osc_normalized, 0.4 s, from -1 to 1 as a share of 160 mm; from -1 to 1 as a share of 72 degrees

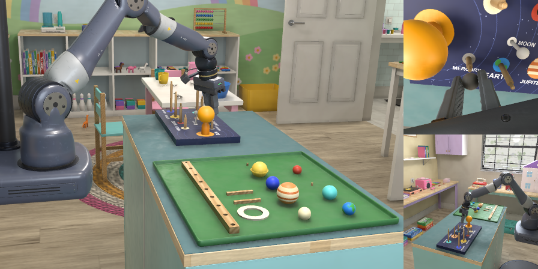R 604 264 91, 18 9 -98, -44 90 0, 22. Base. Camera 104 -1400 523, 26 92 -29, 97 -26 3

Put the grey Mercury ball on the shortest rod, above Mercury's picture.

[0.001, -0.001, -0.041, 0.000, 0.000, 0.000, 0.99, 0.000, 0.000, 0.000]
